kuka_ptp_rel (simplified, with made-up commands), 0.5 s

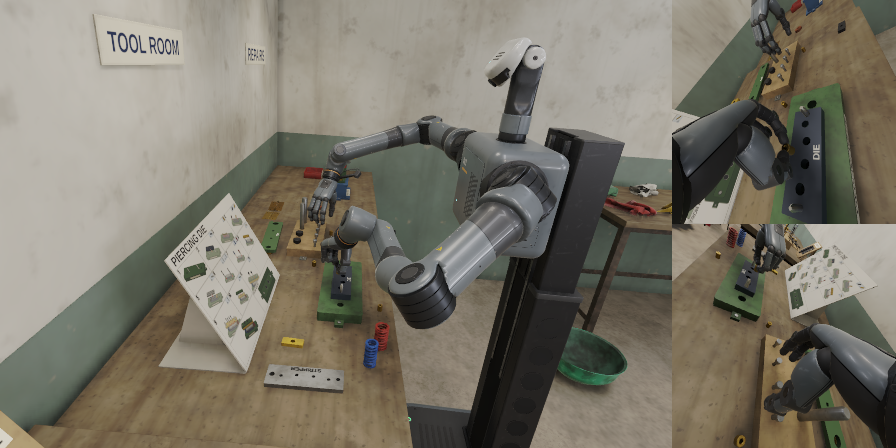R joints 44 90 -57 99 127 -53 -65, 520 -359 108, 0 0 -100, 36 93 0, 68, tips 17 5 123, 27 88 125, 6 89 125, -16 89 121. L joints 45 50 -72 126 35 -54 35, 446 -26 76, 1 -1 -100, -57 82 -2, 2, tips 16 -32 108, 25 -55 109, 6 -45 64, -13 -42 57. Torso joints 685. Base. Camera 385 976 633, 7 -92 -38, -99 -10 6

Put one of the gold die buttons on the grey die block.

R: PTP_REL {A1 0.08, A2 0.13, A3 0.05, A4 0.18, A5 -0.03, A6 -0.02, A7 0.17}
R: GRIP(67.7)
L: PTP_REL {A1 -0.89, A2 2.52, A3 -1.66, A4 1.74, A5 -0.90, A6 2.23, A7 -0.92}
L: GRIP(0.0)
